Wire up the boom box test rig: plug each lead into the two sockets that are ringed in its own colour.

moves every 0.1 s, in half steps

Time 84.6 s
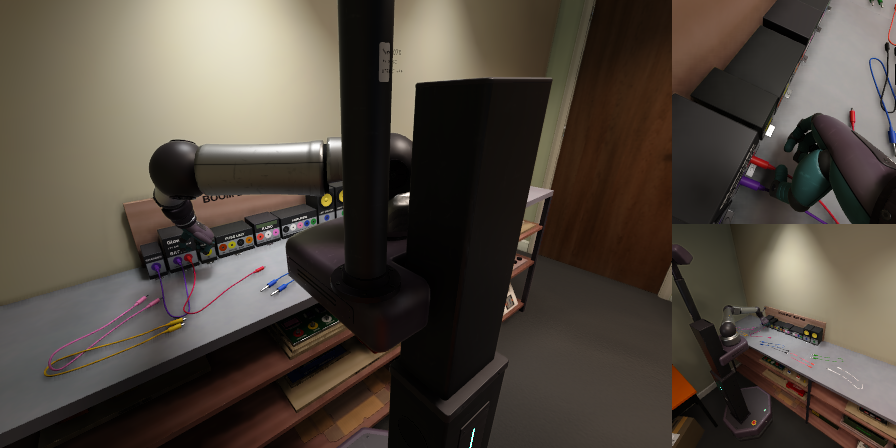C523 R382610465457590507576532556010t518529606i517565608m506543574r490541565l479539560e432526374

R571456407542502453500r500499501
R557470418536502460500
R537484448523502475500
hold
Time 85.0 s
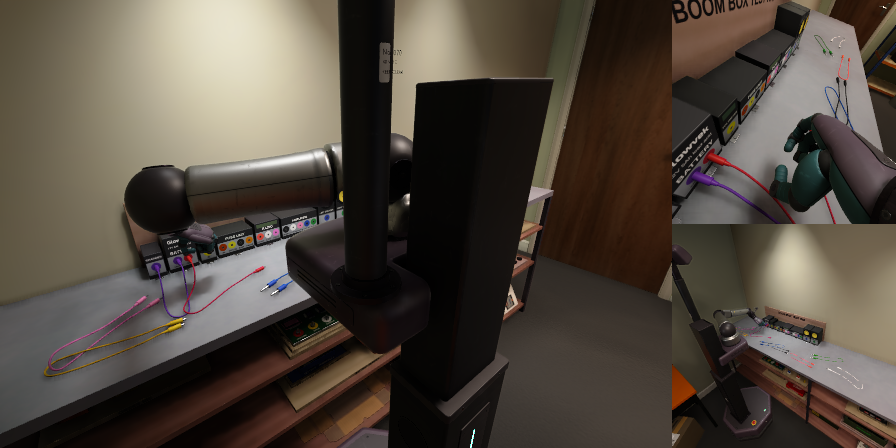C523 R392604452478594526580502559010t518529606i517565608m506543574r490540566l479539560e436532353

hold
hold
R502498499
hold
hold
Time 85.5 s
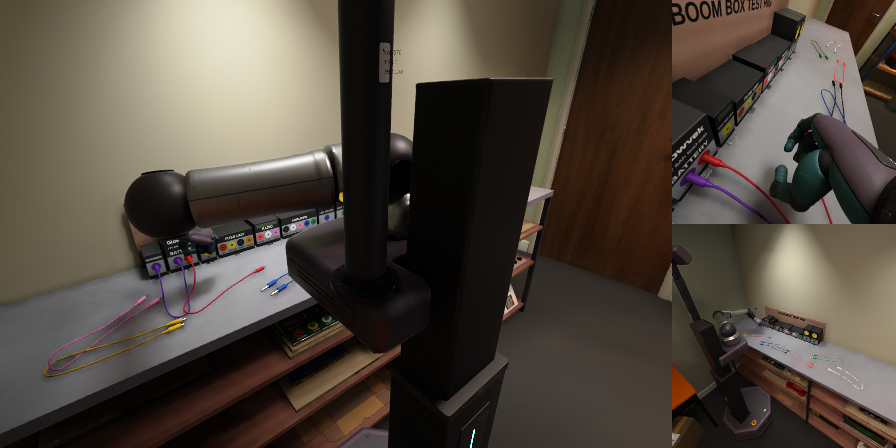C523 R393604452479594528581500559010t518529606i517565608m506543574r490540566l479539560e436533352

B500502500
B500509500
B500520500
B499531501
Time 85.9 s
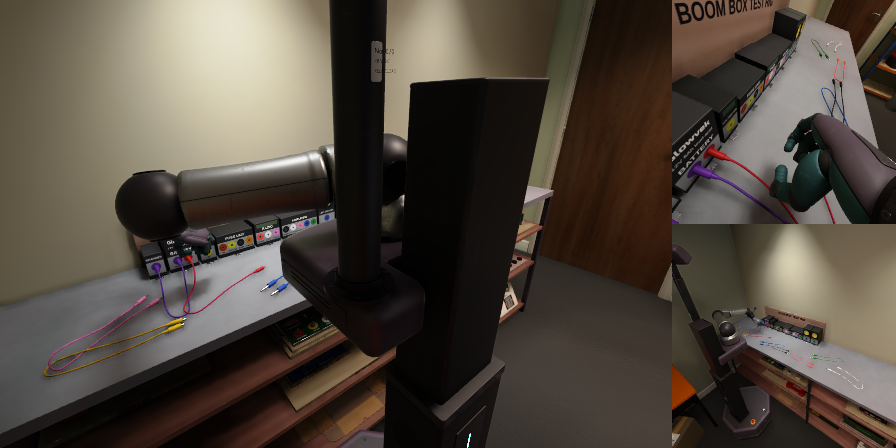C523 R389604449479594528581501559010t518529606i517565608m506543574r490540566l479539560e433533350

B499541501
B499549501
B499555501
B498558501
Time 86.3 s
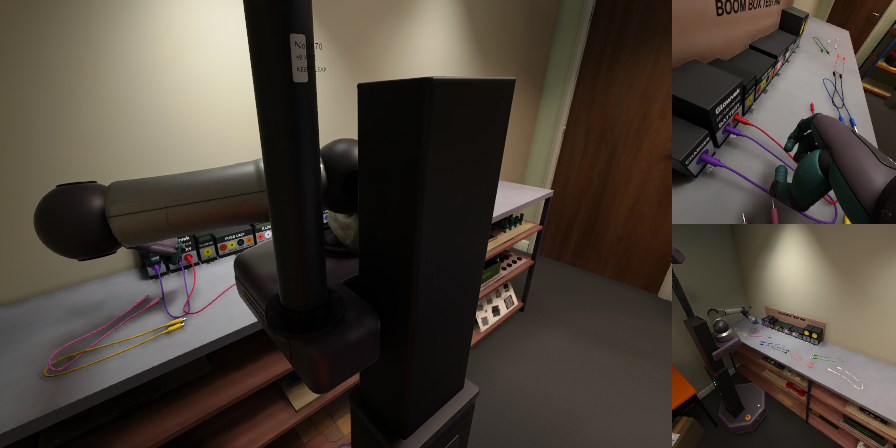C523 R372604436479594528580500559010t518529606i517565608m506543574r490540566l479539560e418533338

B498560501
B498560501
B499559501
B499555501
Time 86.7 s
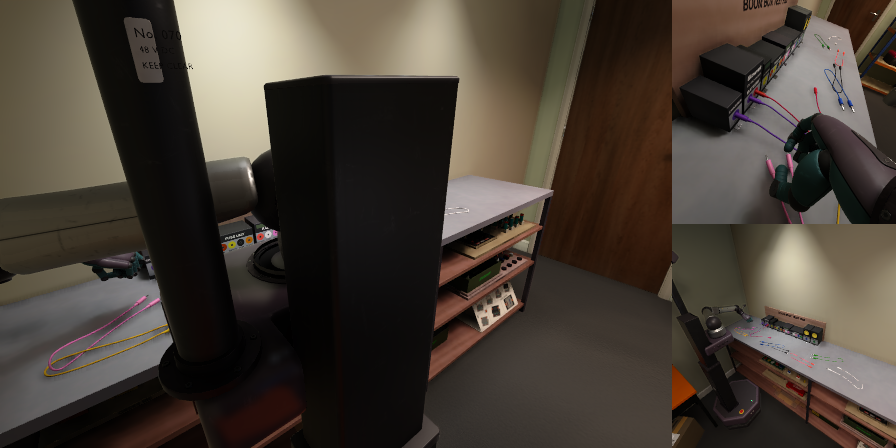C523 R352604420479594528580500560010t518529606i517565608m506543574r490540566l479539560e398533323

B499549501
B499541501
R506496500500500500500 B499532500
B499522500
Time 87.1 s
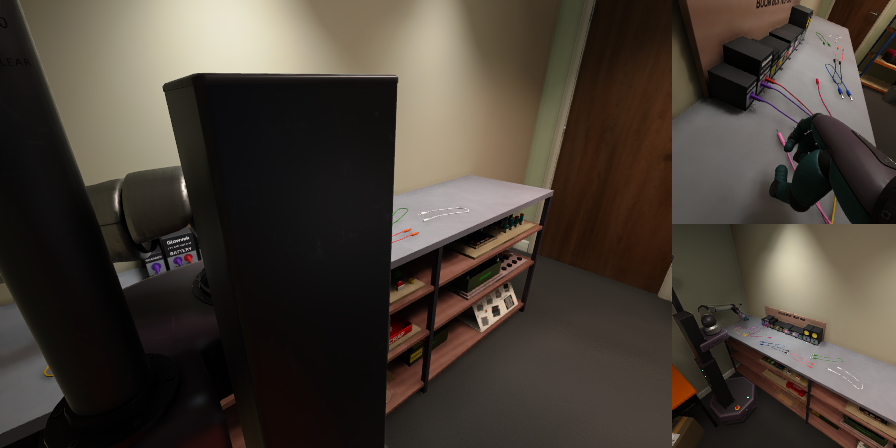C523 R339604410479594528580500560010t518529606i517565608m506543574r490540566l479539560e384533312

R504498501 B500512500
hold
hold
hold
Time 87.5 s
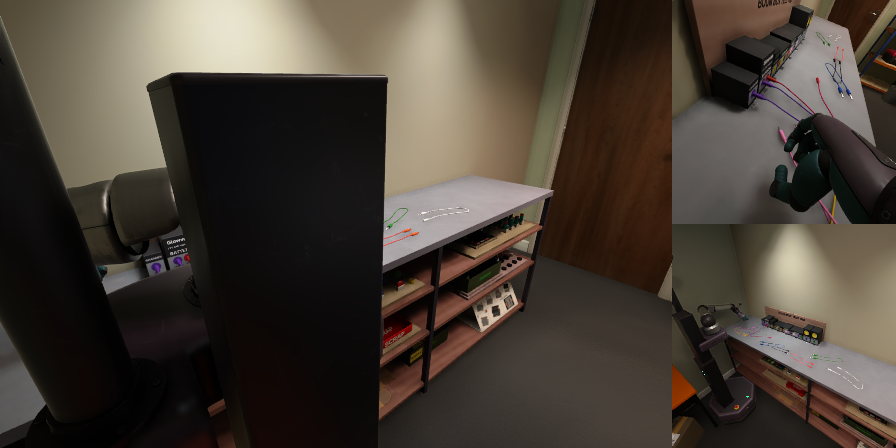C523 R338604410479594527580500560010t518529606i517565608m506543574r490540566l479539560e381533310

hold
hold
hold
hold
R503498497500502500500t500499500i500501500
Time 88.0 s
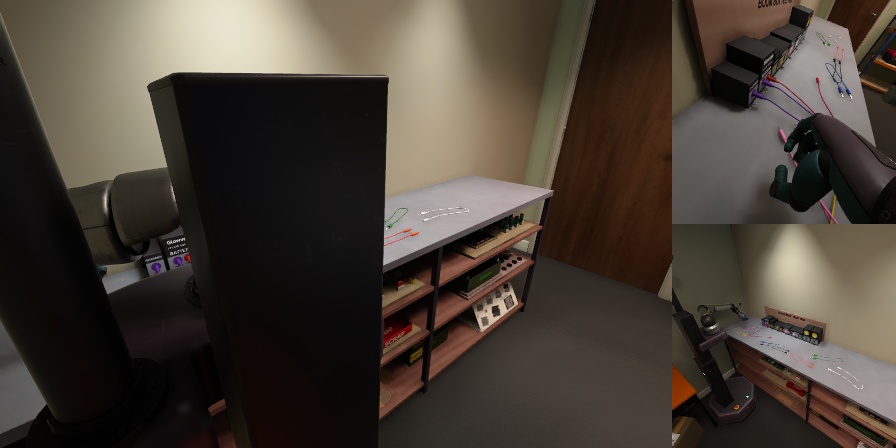C523 R337604409480594528580500560010t518529606i517565608m506543574r490540566l479539560e381533310

R507500483500510500500
R511500466500522500500
R517504436500542500500
R522506413500560500500
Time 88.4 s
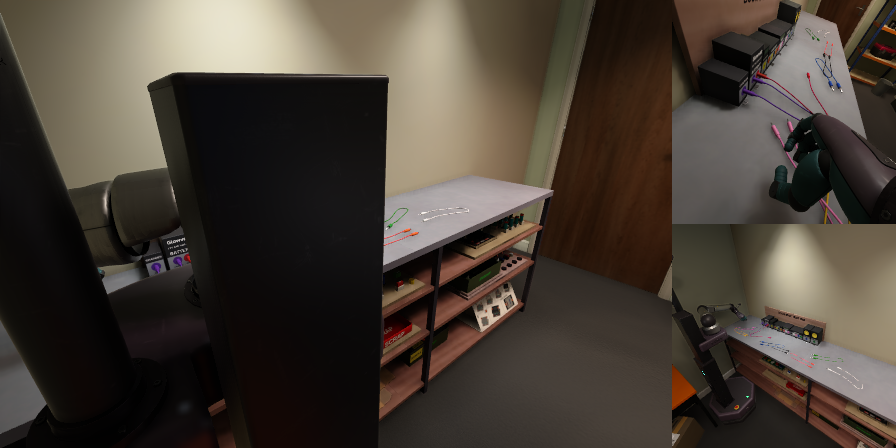C523 R339604405483594530586500551011t518529606i518566608m506544574r490540566l479539560e382534309

R526510395500572500500
R528512389500578500500
R528514389500578500500e498506508
R527520393498576499500e496508514
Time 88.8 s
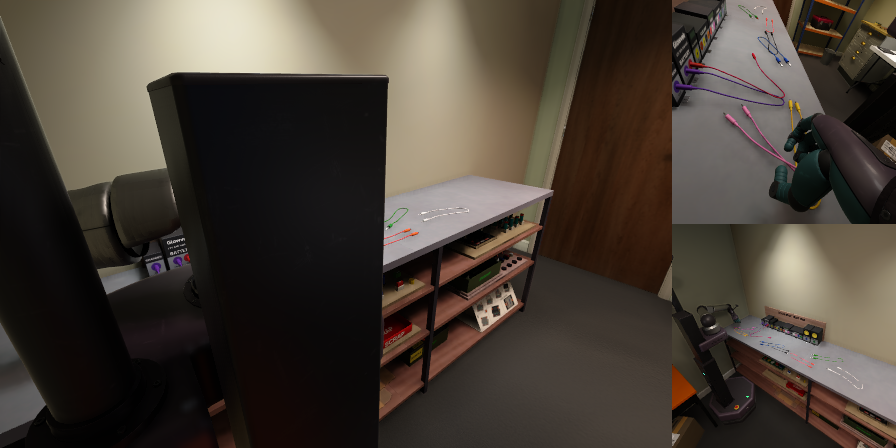C523 R343607387496594535599500510011t518528606i518566608m506544574r490540566l479539560e382534308

R525536407498566499500e496516515
R521552429498552499500
R514556456498532499500
R508546479
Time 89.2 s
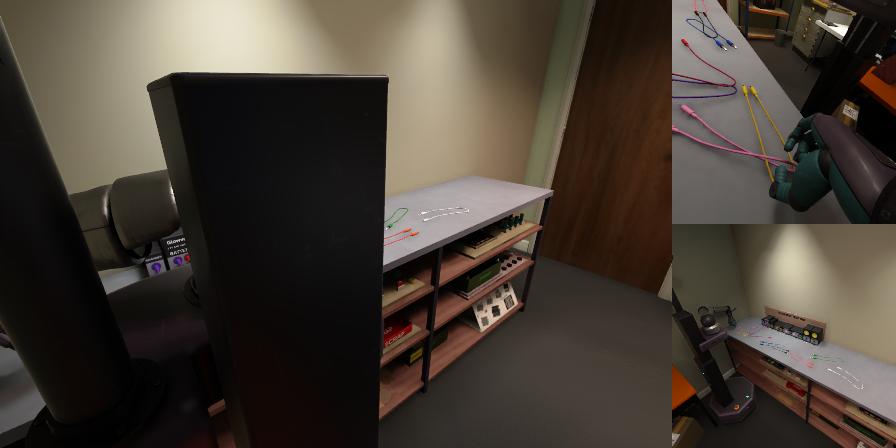C523 R346614374508594534598500478011t518528606i518566608m506544574r490540566l479539560e381537311

R504528493
hold
hold
hold
hold
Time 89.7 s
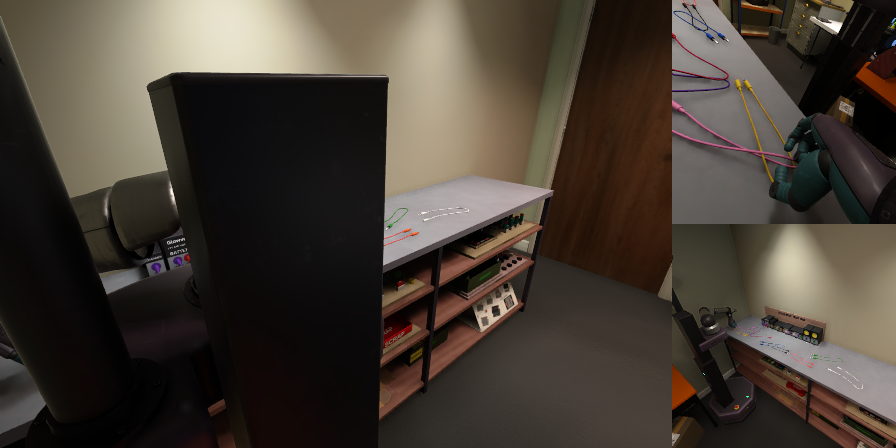C523 R347618373508594533597500476011t518528606i518566608m506544574r490540566l479539560e381539312

R507502496500488500500
R513508491500478500500
R513514491500480500500
R510518494
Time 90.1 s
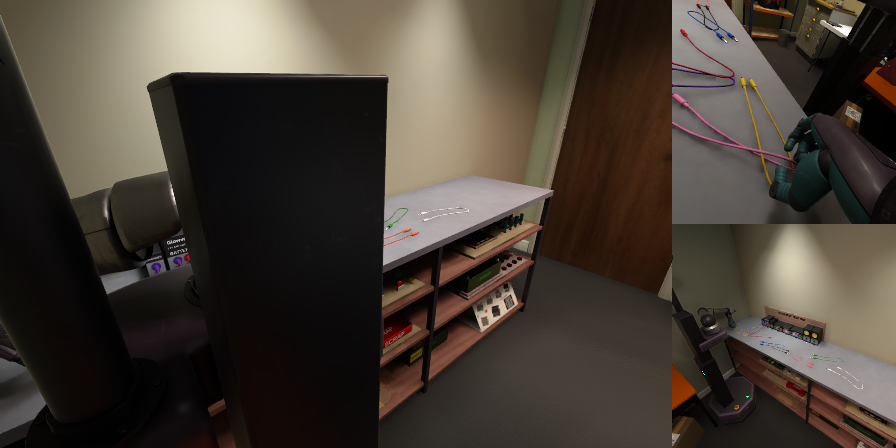C523 R348619372505594534599500485011t518528606i518566608m506544574r490540566l479539560e383539307

R504516499
hold
hold
hold
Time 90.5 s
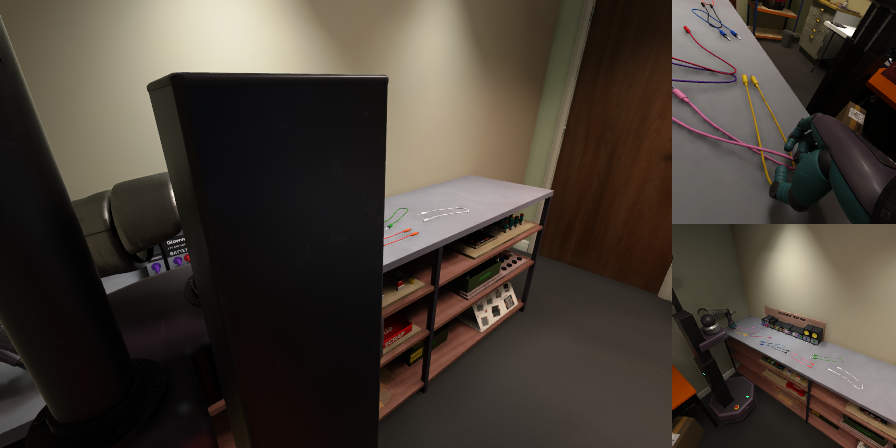C523 R348621372505594534599500486011t518528606i518566608m506544574r490540566l479539560e383541307

hold
Rt500505500i501495500
hold
Ri501495500
Ri500495500
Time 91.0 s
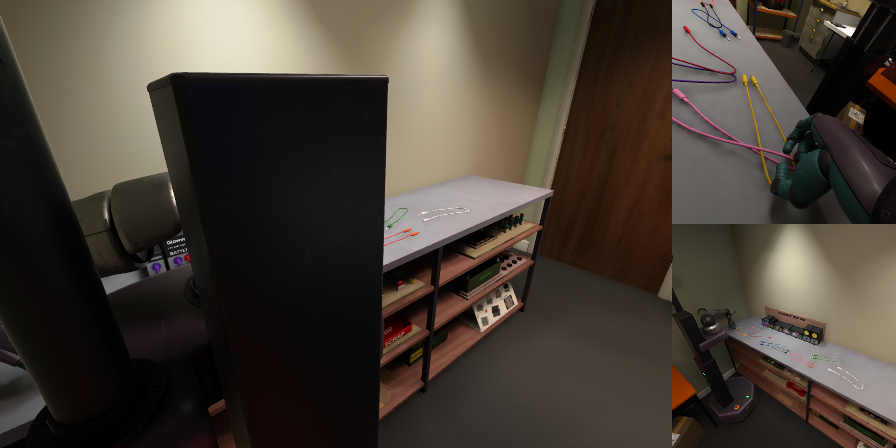C523 R348621372505594534599500486005t518533606i518561608m506544574r490540566l479539560e383541307

Rt500501500i500495500
Rt500497500i500495500
Rt500496500i501495500
Ri501495500
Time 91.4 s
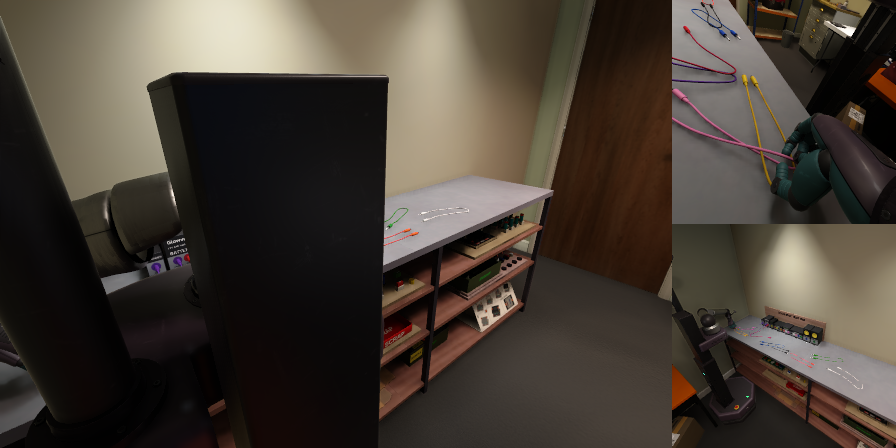C523 R348621372505594534599500486003t518531606i519555608m506544574r490540566l479539560e383541307

Ri501495499
Ri500495499
Ri500495499
Rt500503499i500499499
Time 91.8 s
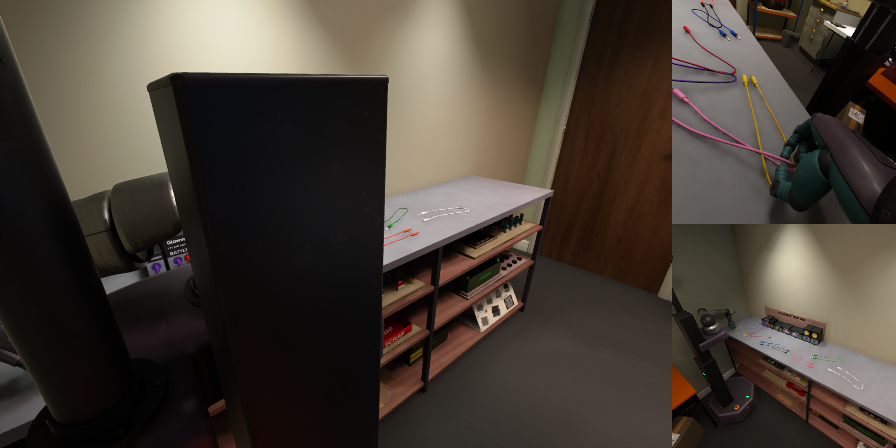C523 R348621372505594534599500486002t518530606i519549608m506544574r490540566l479539560e383541307

Rt500505500i500498499
hold
Rt500504501
Rt500505500
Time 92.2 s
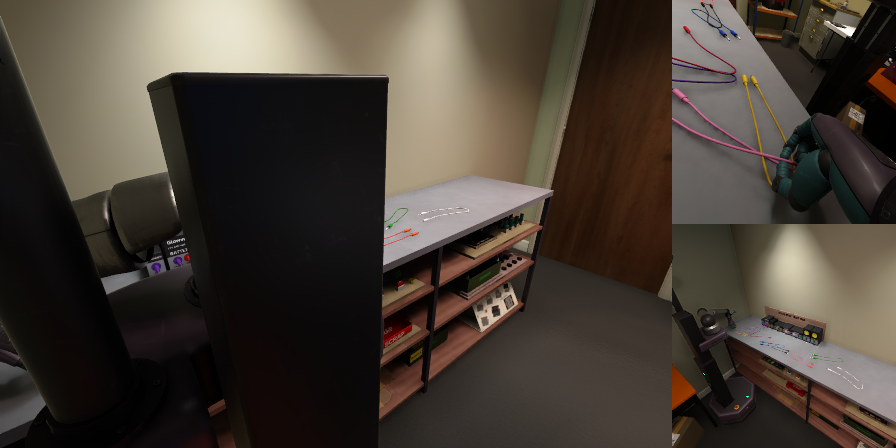C523 R348621372505594534599500486000t518534607i519549608m506544574r490540566l479539560e383541307

Rt500506500
Rt500501499i500499499
Rt501503498i501496497r500500499l500500499
Rt501506497i501493496m500500497r500500497l500500498
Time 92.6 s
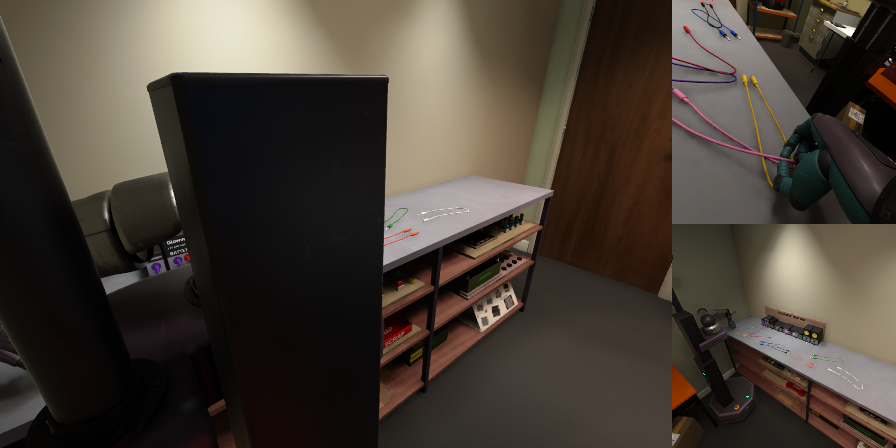C523 R348621372505594534599500486000t517536607i519550608m506544574r490540566l479539560e383541307

Rt501507496i502492495l501500497
R502494499t501509495i502491494m500500497r500500497
R502484499t501512494i502489493m500500497r500500497l501501497
R502470499m500500497r500500497
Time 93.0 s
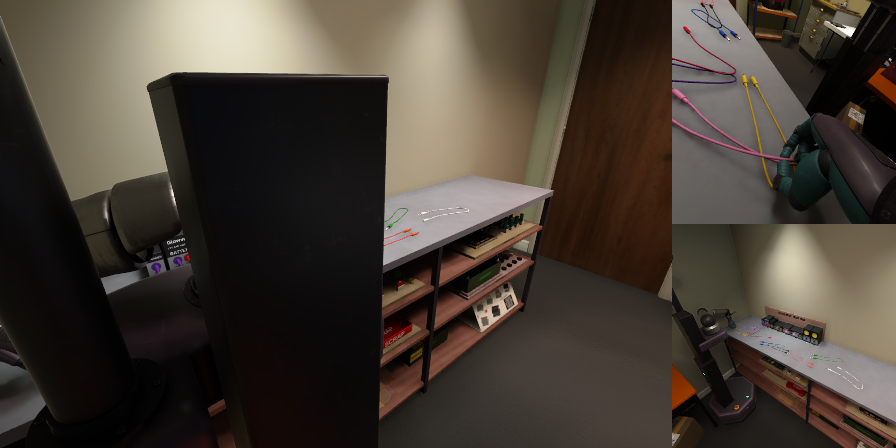C523 R348621372505594534599500486000t518536606i520549607m506544570r490540562l479539556e383540307

R502452501500498500500i502489493m500500497r500500497l500500498e504482485
R501436502500496500500m500500497r500501497l500500498
R503422505500492500500m500500497l500500498
R502412507500488500500m500500497r500501498l500501498
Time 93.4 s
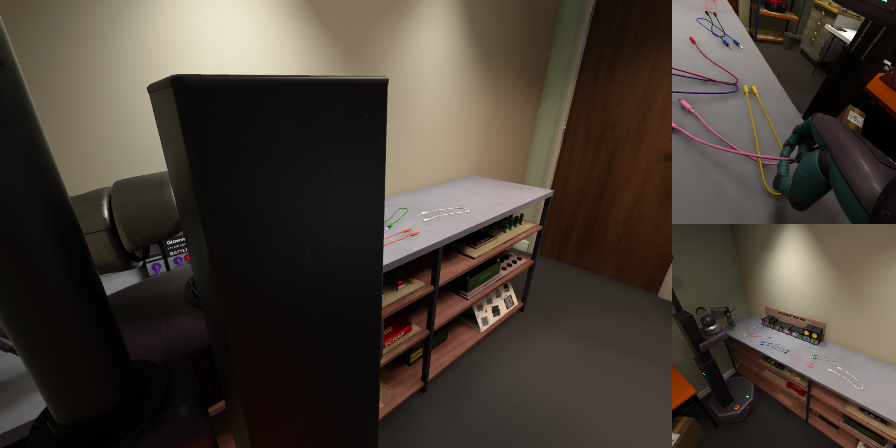C523 R348612372504594534599500488000t518536606i520549607m506544566r490541559l479540553e383536304

R503400513502480501500m500500497r500501498l500501498
R502394517502474501500m500501498e513450466
R503390521502470501500m500501498r499501499l500501499e515446467
R501388521500468500500r499501499l500501499e517446469
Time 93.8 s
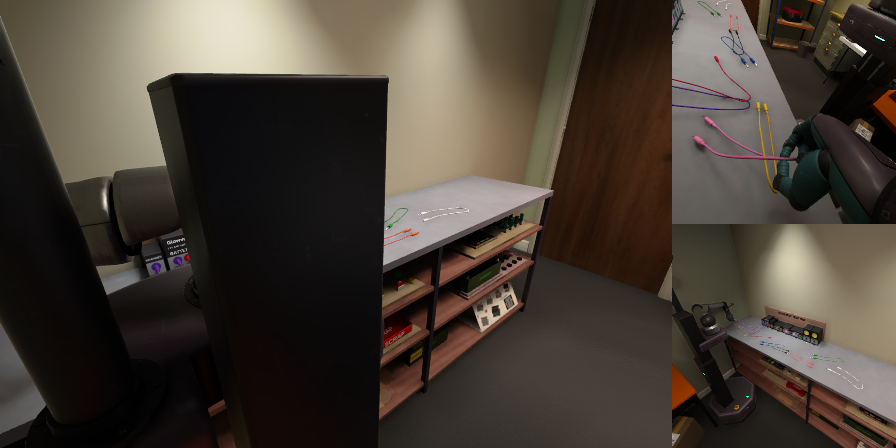C523 R347595375499594534600500501000t518536606i520549607m506545563r490541557l478541551e386526299

R500388523500468500500e518446472
R500386523500466500500r500501499e517446476
R502388523500466500500
R503388521500466500500
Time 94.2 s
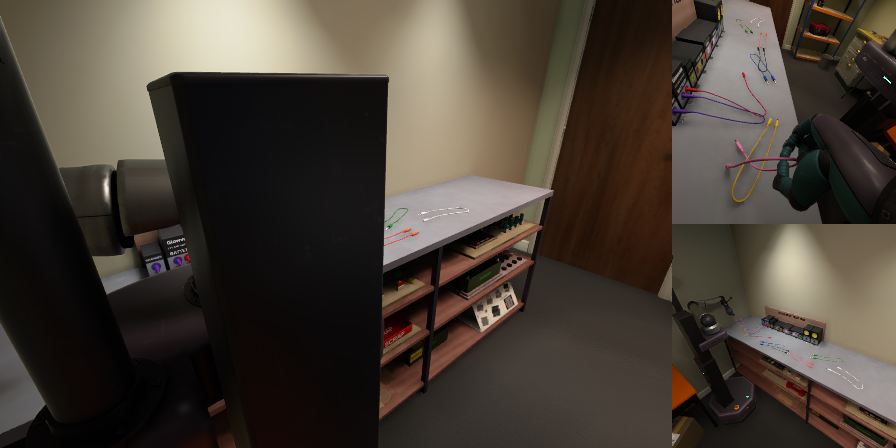C523 R347576378493594533598500521000t518536606i520549607m506545563r490542556l478541551e389517294

R503388521502468501500
R501388521502468501500
R502386523502468499500e522446489
R500388523502466499500e523446492
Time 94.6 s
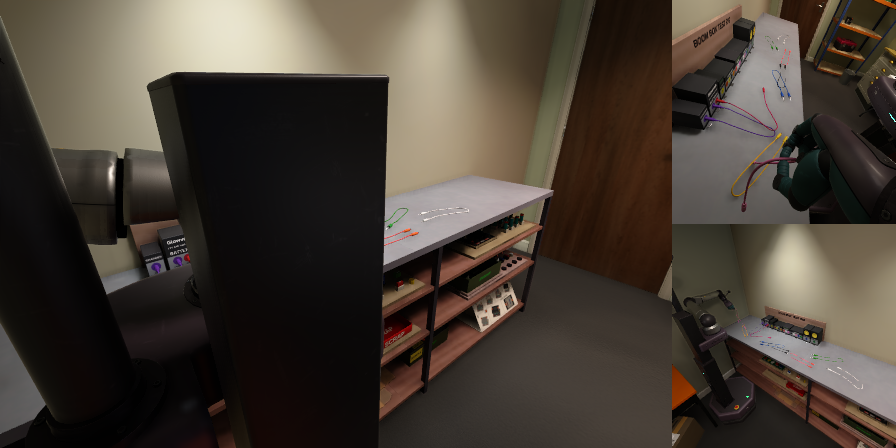C523 R346557382486594531592500539000t518536606i520549607m506545563r490543556l478541551e393506292

R502388523500466500500e524444494
R501394521500468500500
R504412518500474500500
R503436513502482501500
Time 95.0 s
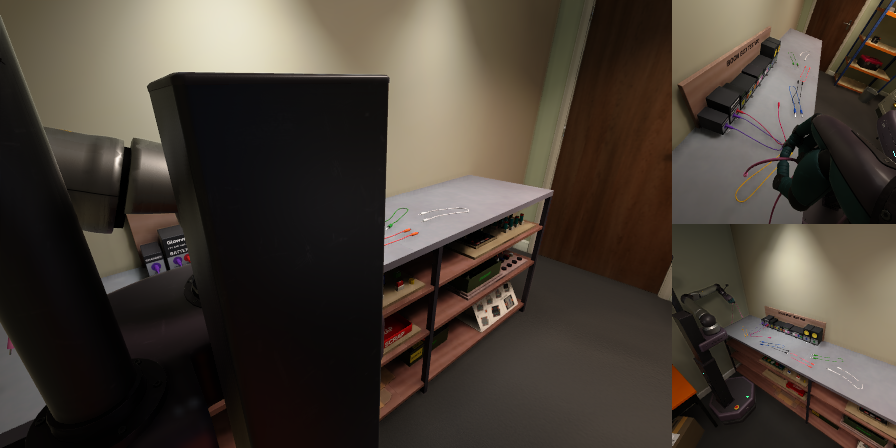C523 R346539386481594528583500555000t518536606i520549607m506545563r490543556l478541551e397496291

hold
R501484502
R502496501
hold
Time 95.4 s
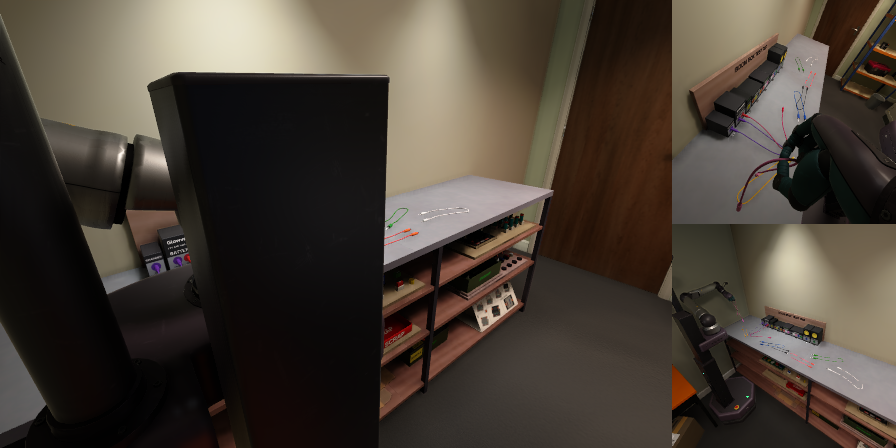C523 R346535387480594528581500559000t518536606i520549607m506545563r490543556l478541551e398494291

hold
hold
hold
hold
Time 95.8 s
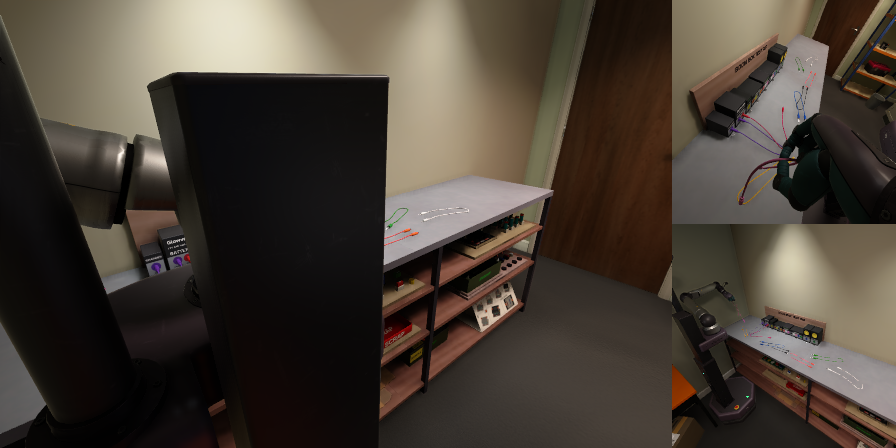C523 R346535387480594528581500559000t518536606i520549607m506545563r490543556l478541551e398494291

hold
hold
hold
hold
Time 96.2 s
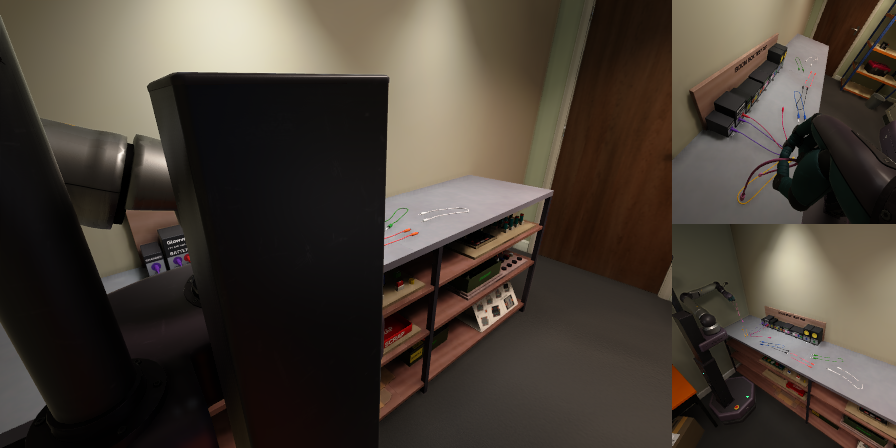C523 R346535387480594528581500559000t518536606i520549607m506545563r490543556l478541551e398494291

hold
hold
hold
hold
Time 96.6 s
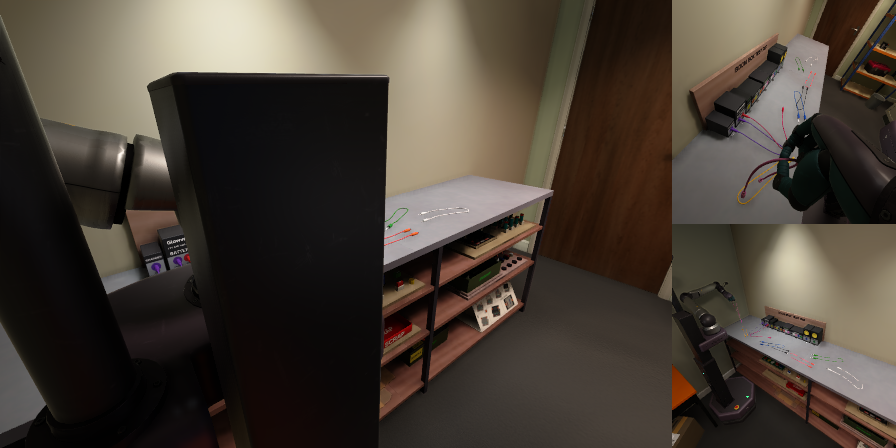C523 R346535387480594528581500559000t518536606i520549607m506545563r490543556l478541551e398494291

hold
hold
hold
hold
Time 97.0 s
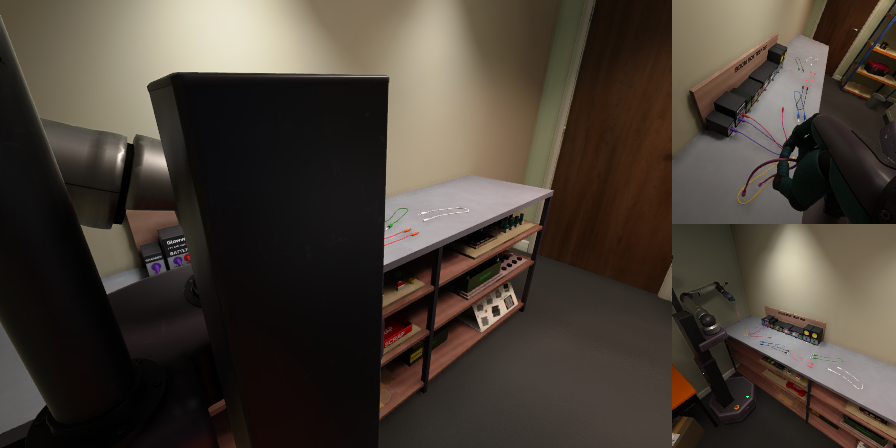C523 R346535387480594528581500559000t518536606i520549607m506545563r490543556l478541551e398494291

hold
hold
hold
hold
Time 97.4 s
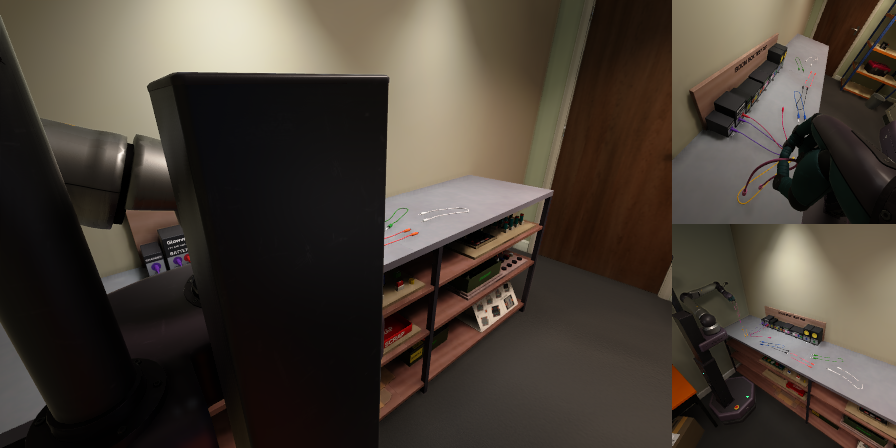C523 R346535387480594528581500559000t518536606i520549607m506545563r490543556l478541551e398494291

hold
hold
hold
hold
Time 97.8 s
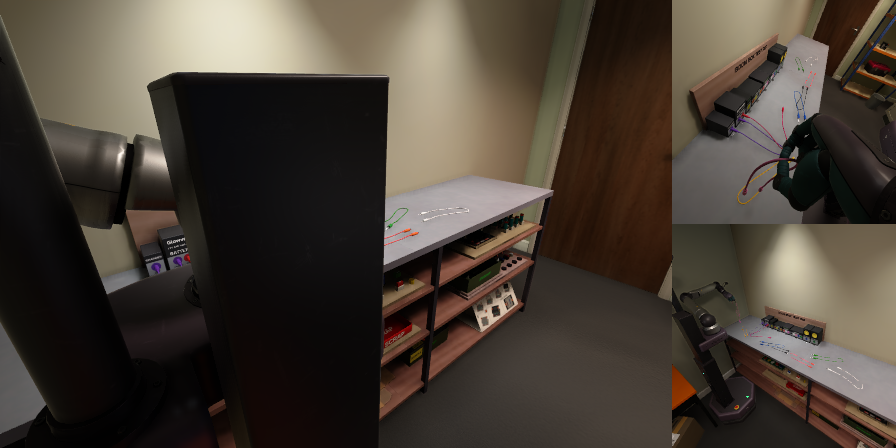C523 R346535387480594528581500559000t518536606i520549607m506545563r490543556l478541551e398494291

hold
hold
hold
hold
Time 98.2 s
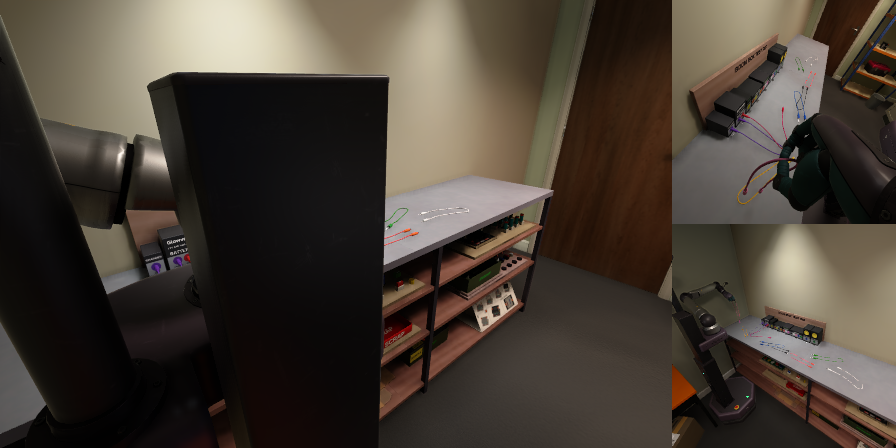C523 R346535387480594528581500559000t518536606i520549607m506545563r490543556l478541551e398494291

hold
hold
R519498513
R536496528
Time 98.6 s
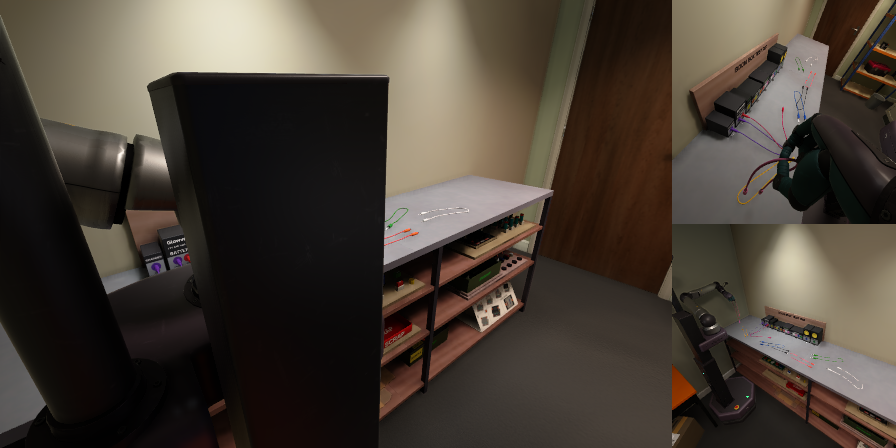C523 R346535387480594528581500559000t518536606i520549607m506545563r490543556l478541551e398494291

R565494551
R583492568
R599490579
R604490584
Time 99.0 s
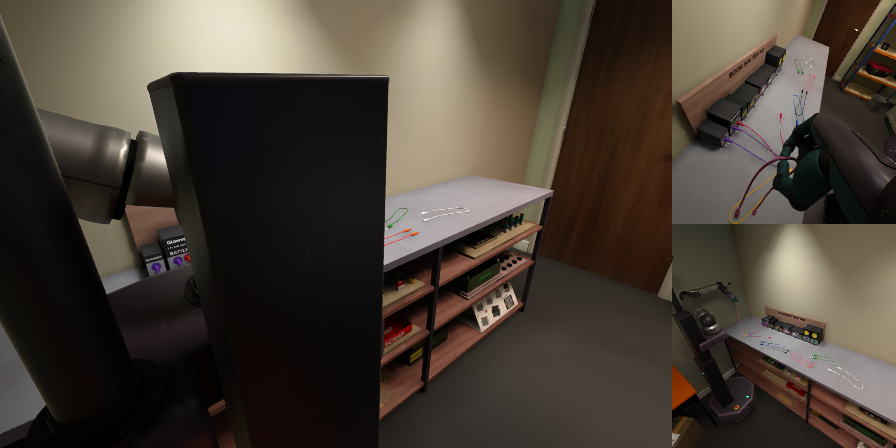C523 R358534397480594528581500559000t518536606i520549607m506545563r490543556l478541551e399490293

R606490584e502472523
R604492584e498474529
R604492584
R601492585
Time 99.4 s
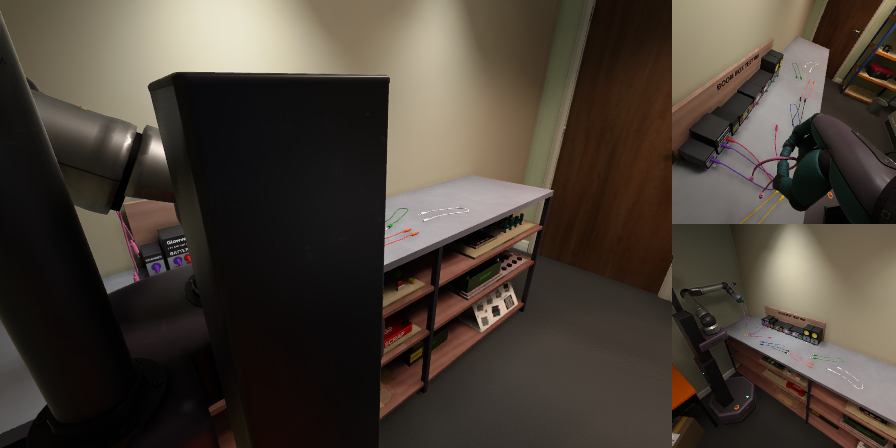C523 R375533411480594528581500559000t518536606i520549607m506545563r490543556l478541551e400484297

R601494587
R596494590
R591498593
R586500596
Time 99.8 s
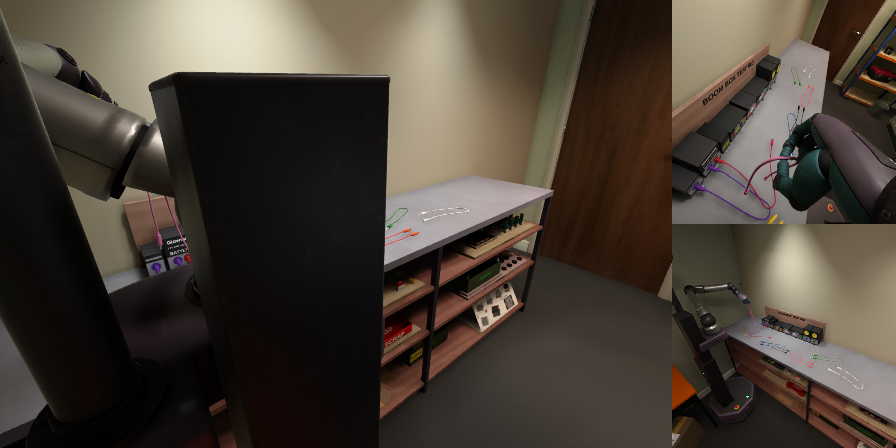C523 R391532427480594527581500559000t518536606i520549607m506545563r490543556l478541551e399478308

R579504598
R574504601
R567508605
R560508607
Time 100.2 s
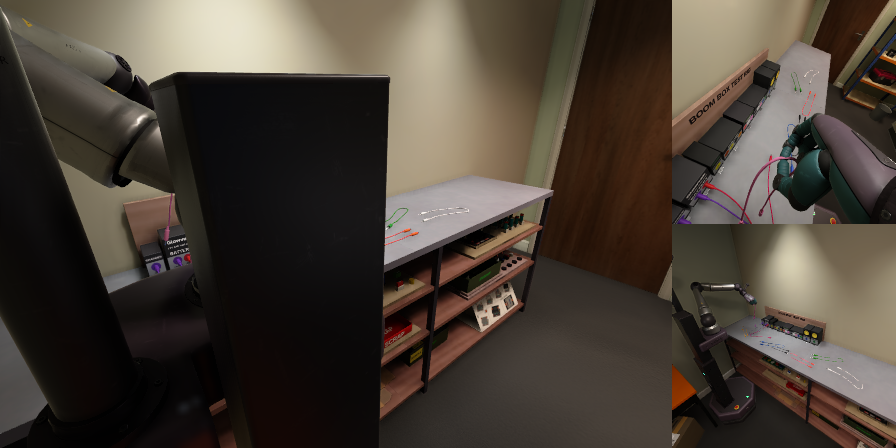C523 R403533444480594527581500559000t518536606i520549607m506545563r490543556l478541551e397473323

R556512608
R551514609
R549514609
R548514606
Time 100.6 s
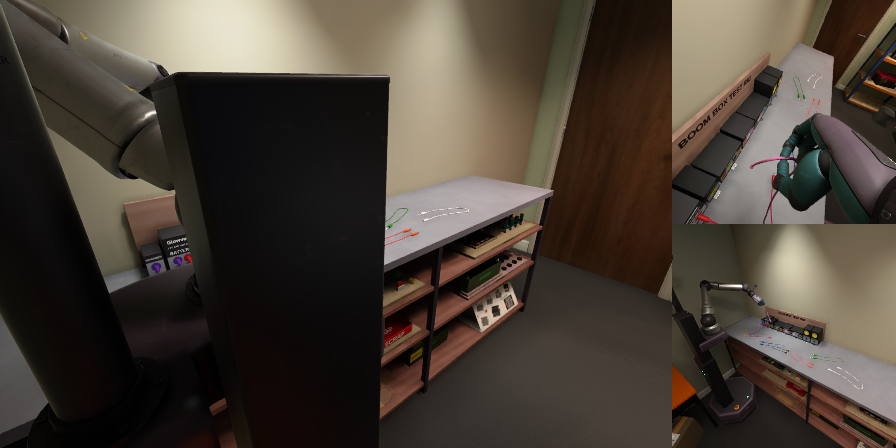C523 R411536462480594527581500559000t518536606i520549607m506545563r490543556l478541551e397473342

R540512590
R531508569
R519504538
R512500518
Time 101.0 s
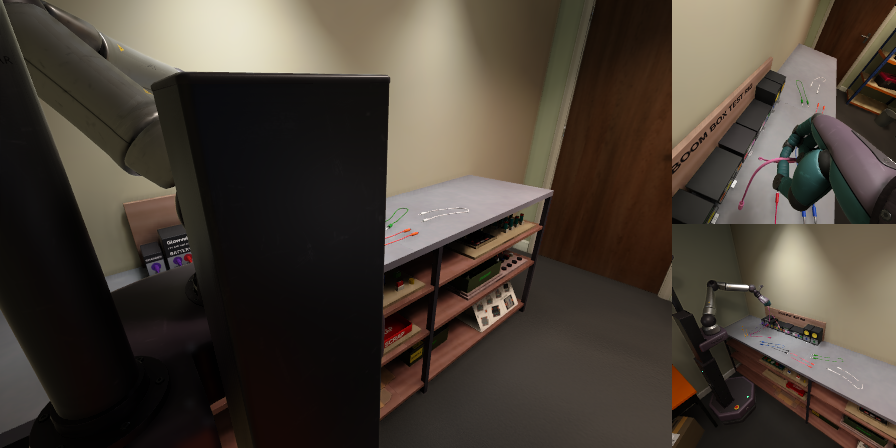C523 R417538475480594528581500559000t518536606i520549607m506545563r490543556l478541551e398474356

hold
hold
hold
hold
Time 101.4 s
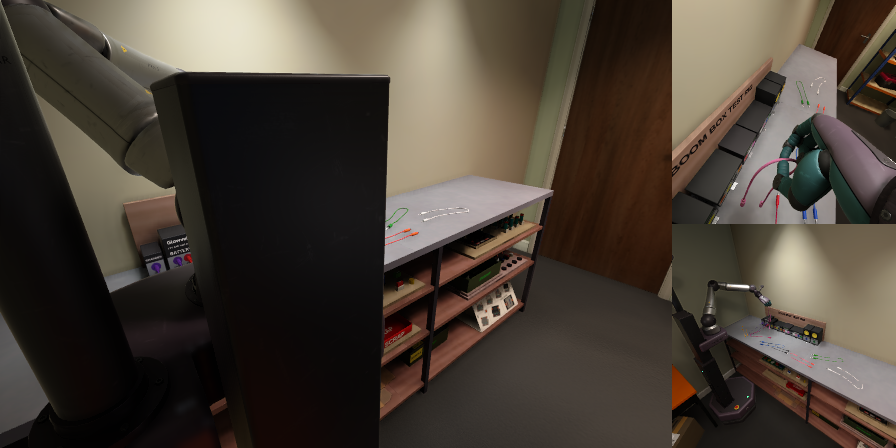C523 R417538476480594528581500559000t518536606i520549607m506545563r490543556l478541551e399474356

B500497500
B500492500
B500486500
B500480500
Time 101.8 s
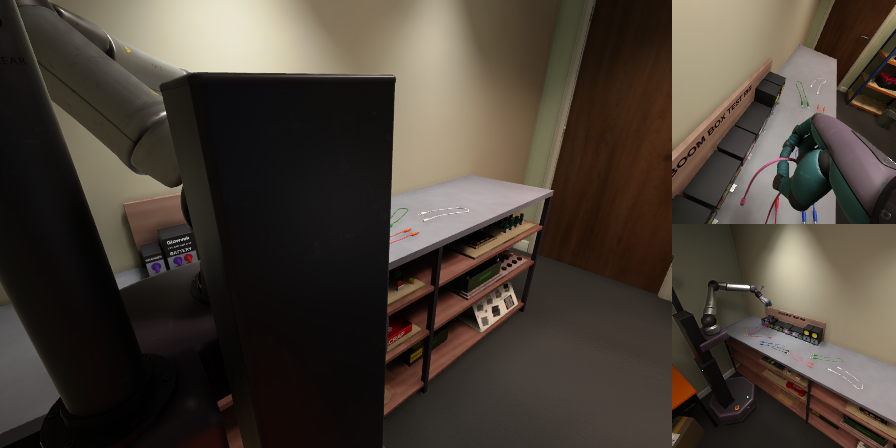C523 R419538477480594528581500559000t518536606i520549607m506545563r490543556l478541551e401474358

B500474500
B500469500
B500464500
B501459500
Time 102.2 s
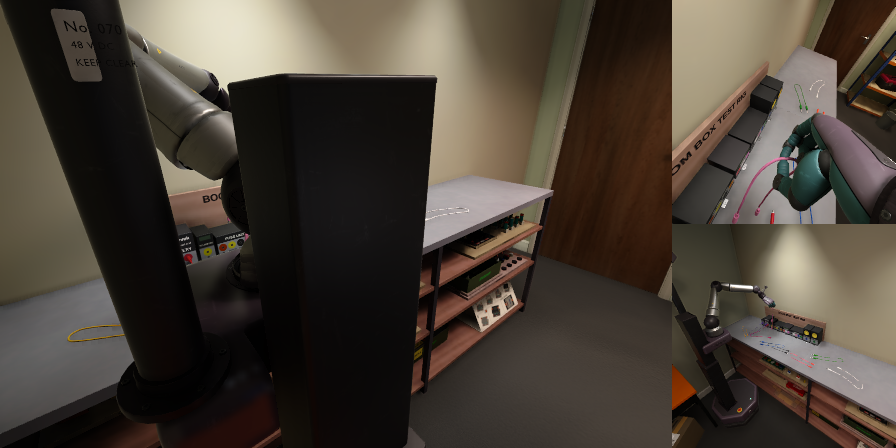C523 R429538485480594528581500559000t518536606i520549607m506545563r490543556l478541551e411474365

B501454500
B500450500
B500445500
B500441500
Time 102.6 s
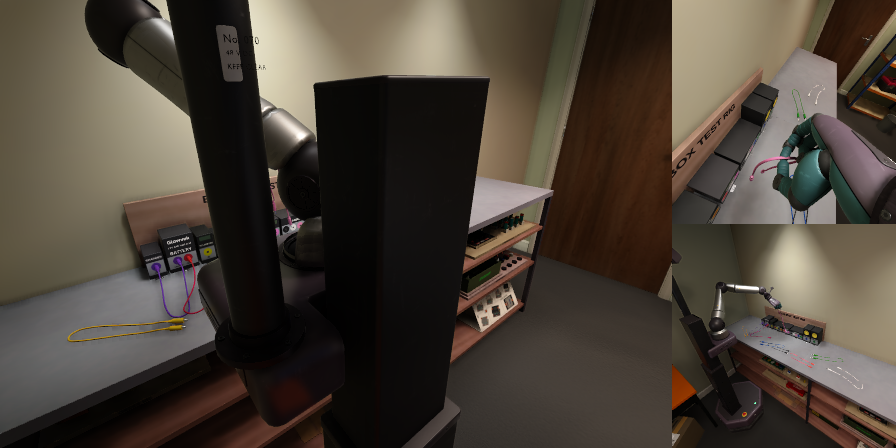C523 R446538497480594528581500559000t518536606i520549607m506545563r490543556l478541551e427474378

B501437500
B501434500
B501431500
B500429499
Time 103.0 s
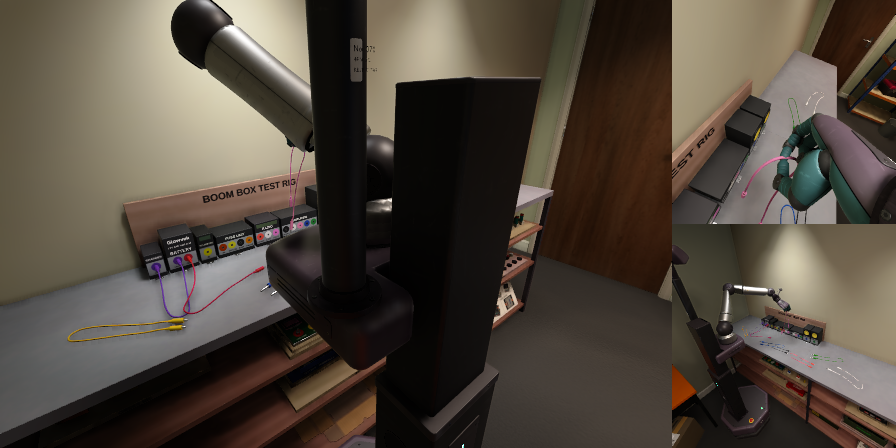C523 R468538514480594528581500559000t518536606i520549607m506545563r490543556l478541551e449474394

B500427499
B500425500
B500424500
B500423500
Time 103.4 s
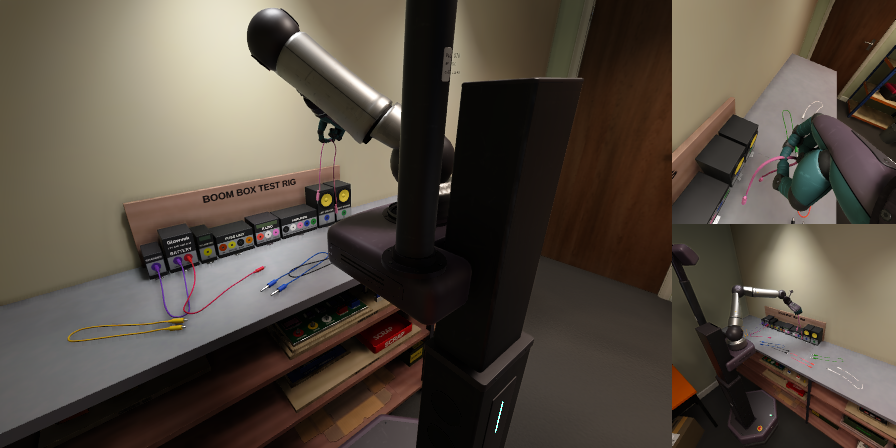C523 R493538532480594528581500559000t518536606i520549607m506545563r490543556l478541551e474474412

B501423500
B501422500
B501423500
B500424500
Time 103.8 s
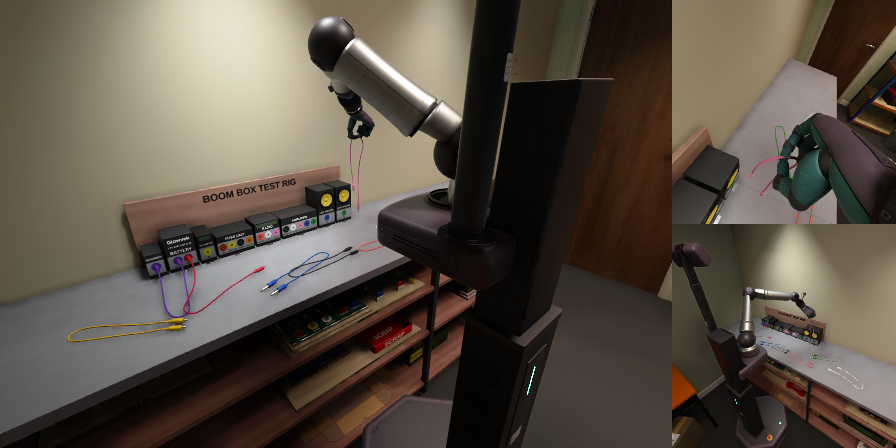C523 R519538551480594528581500559000t518536606i520549607m506545563r490543556l478541551e500474432

B500425500
B500427500
R502498499 B501429500
B501432499
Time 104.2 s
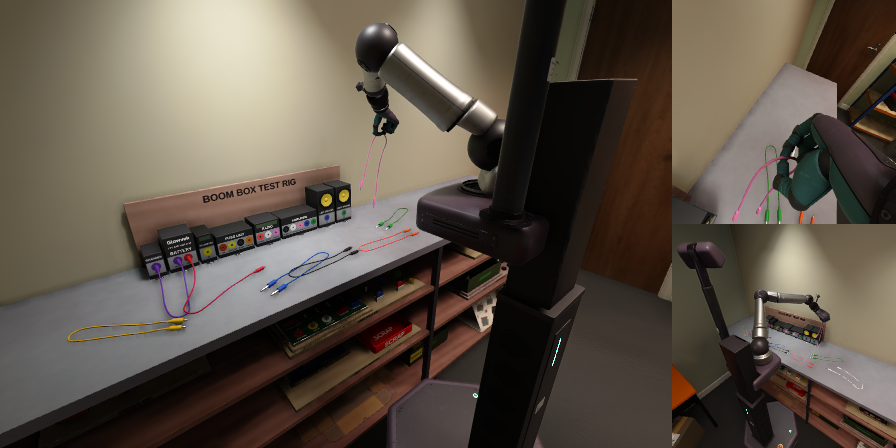C523 R544538569480594528581500559000t518536606i520549607m506545563r490543556l478541551e525474450

B501435499
B500439500
B500442500
B500446500
